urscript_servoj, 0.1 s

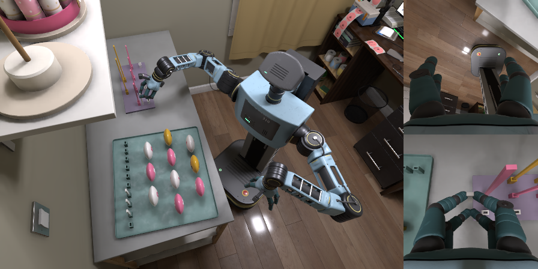R joints 128 121 -104 126 -115 84 -59, 375 -546 137, 54 -28 -79, -48 -88 -1, 7, tips 19 -12 130, 19 11 131, -19 5 131, -19 -6 130. L joints 82 65 -59 131 -77 110 -23, 345 222 140, 0 0 -100, 0 -100 0, 112, tips 19 66 131, 19 -66 131, -19 -66 131, -19 66 131. Torso joints 550. Base. Camera 776 253 1157, -38 -35 -86, -71 70 3
servoj([2.2263, 2.1180, -1.8139, 2.2031, -1.9987, 1.4664, -1.0254]) # right
rq_move(240) # right
set_thumb([0.019, -0.012, 0.130]) # right
set_index([0.019, 0.011, 0.131]) # right
set_middle([-0.019, 0.005, 0.131]) # right
set_ring([-0.019, -0.006, 0.130]) # right
servoj([1.4264, 1.1372, -1.0351, 2.2865, -1.3416, 1.9123, -0.3970]) # left
rq_move(0) # left
set_thumb([0.019, 0.066, 0.131]) # left
set_index([0.019, -0.066, 0.131]) # left
set_middle([-0.019, -0.066, 0.131]) # left
set_ring([-0.019, 0.066, 0.131]) # left
set_torso([0.550])
set_base([0.000, 0.000, 0.0000])

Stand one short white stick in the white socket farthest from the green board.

servoj([2.2261, 2.2417, -1.7270, 2.0989, -1.9509, 1.4632, -1.2693]) # right
rq_move(255) # right
set_thumb([0.019, -0.002, 0.126]) # right
set_index([0.019, -0.006, 0.123]) # right
set_middle([-0.019, -0.011, 0.122]) # right
set_ring([-0.019, 0.009, 0.122]) # right
servoj([1.4254, 1.1367, -1.0363, 2.2870, -1.3440, 1.9117, -0.3970]) # left
set_base([0.000, 0.000, -0.0003])
